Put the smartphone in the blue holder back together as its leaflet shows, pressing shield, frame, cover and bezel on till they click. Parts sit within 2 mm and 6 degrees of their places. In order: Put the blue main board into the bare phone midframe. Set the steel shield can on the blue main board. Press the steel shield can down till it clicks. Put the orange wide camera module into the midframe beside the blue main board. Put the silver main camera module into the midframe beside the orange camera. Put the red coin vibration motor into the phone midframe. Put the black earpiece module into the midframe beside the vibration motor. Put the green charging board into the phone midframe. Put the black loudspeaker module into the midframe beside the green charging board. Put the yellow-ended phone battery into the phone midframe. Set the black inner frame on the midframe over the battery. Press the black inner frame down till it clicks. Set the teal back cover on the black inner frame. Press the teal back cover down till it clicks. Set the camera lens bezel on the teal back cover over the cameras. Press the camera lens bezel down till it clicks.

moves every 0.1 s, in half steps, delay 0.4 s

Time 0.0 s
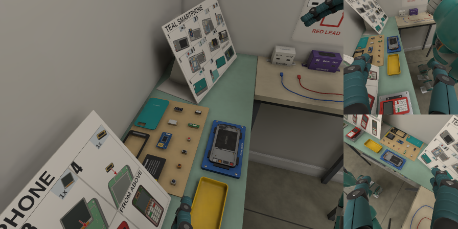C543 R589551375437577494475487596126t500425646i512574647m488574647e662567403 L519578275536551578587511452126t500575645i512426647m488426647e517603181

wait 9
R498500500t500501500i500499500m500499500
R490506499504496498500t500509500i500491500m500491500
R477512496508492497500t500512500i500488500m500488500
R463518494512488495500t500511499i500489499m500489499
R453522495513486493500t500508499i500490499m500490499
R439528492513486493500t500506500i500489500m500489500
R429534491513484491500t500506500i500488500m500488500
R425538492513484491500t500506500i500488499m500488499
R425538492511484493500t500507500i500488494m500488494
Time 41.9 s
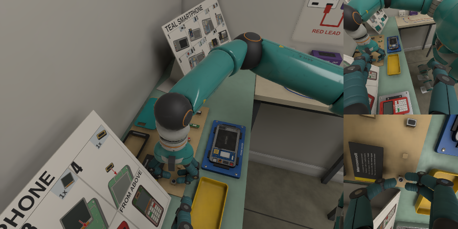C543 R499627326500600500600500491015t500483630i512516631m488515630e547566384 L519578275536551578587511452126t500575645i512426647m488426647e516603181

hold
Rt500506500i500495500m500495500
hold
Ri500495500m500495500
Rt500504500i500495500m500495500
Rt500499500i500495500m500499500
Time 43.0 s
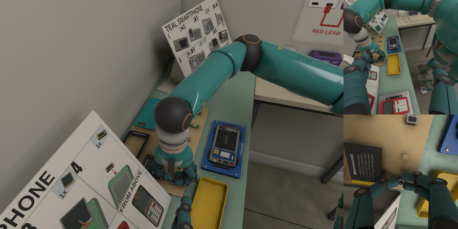C543 R499629326500600500600500490004t500488630i512507631m488511632e547568384 L519578275537551578587511452126t500575645i512426647m488426647e516603181

hold
Rm500495497
hold
hold
R500492500
R502484502
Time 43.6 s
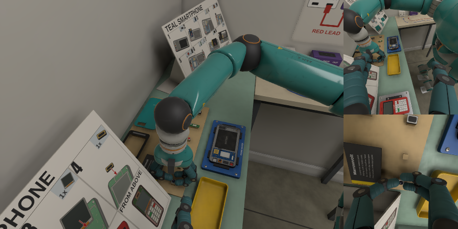C543 R499629326500600500600500490003t500489630i512507630m488511632e547568384 L519578275536551578587511452126t500575645i512426647m488426647e516603181

R511474507
R524468514
R545470525
R566478539
R579488546
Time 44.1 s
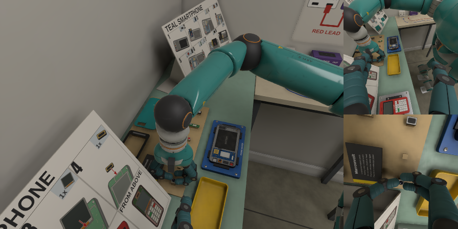C543 R499628326500600500600500490003t500489630i512507630m488511632e547567384 L519578275537551578587511452126t500575645i512426647m488426647e516603181

R581498548500502498500e565486560
R577508544
R566514537
R545520527
R526520515500502500500
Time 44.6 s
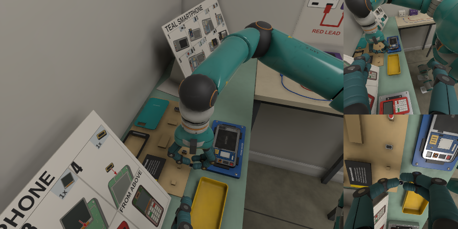C543 R513621334499600500600501490003t500489630i512507630m488511632e557563395 L519578275537551578587511452126t500575645i512426647m488426647e516603181

R511514505
hold
R500500500500500498500
hold
hold
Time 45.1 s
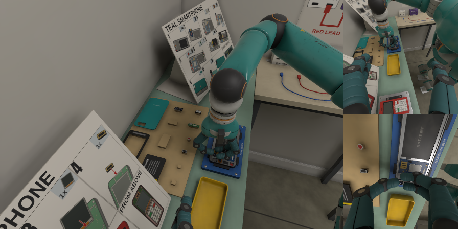C543 R528625343500600500599500489003t500489630i512507630m488511632e570563406 L519578275537551578587511452126t500575645i512426647m488426647e517603181

hold
hold
R500506500
R500510500
R500512500
R500512500
